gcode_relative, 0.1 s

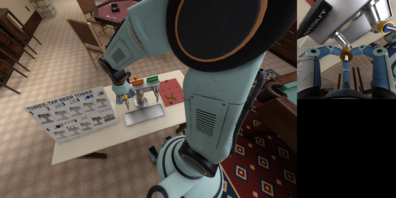R 374 143 243, 0 0 -100, -98 -18 0, 26, tips 0 -21 132, 18 10 131, -18 9 131. Base. Camera 33 177 741, 46 -26 -85, -49 -87 0

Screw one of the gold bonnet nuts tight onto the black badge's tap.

G91 G1 X-0.2 Y-0.1 Z-1.2 A0.0 B0.0 C0.0 S10.4
